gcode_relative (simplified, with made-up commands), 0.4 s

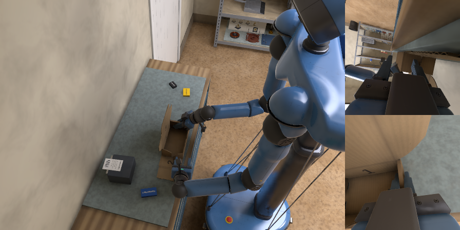R 503 -100 44, 72 2 -69, 4 -100 1, 13. L 414 115 47, 14 -89 -43, 99 16 0, 55. Base. Camera 280 836 1336, 16 -60 -78, -97 -26 0

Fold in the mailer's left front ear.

T1 G91 G1 X-0.1 Y-0.5 Z1.0 A-0.2 B0.0 C-1.0 S4.5
T2 G91 G1 X4.3 Y-28.7 Z0.2 A0.0 B-0.1 C-6.1 S54.6
